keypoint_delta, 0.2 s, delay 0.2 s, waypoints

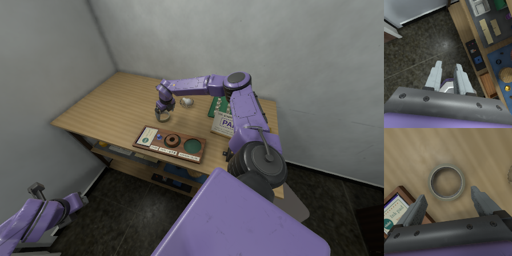R -165 590 605, -20 96 20, 71 0 70, 94. L -411 561 104, -25 91 32, 79 0 61, 28. Base. Head -51 50. Camera 652, 0 77 64, 100 0 0

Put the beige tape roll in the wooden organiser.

R496512503500501502501500501 L500500499500500502500500501 B500500500
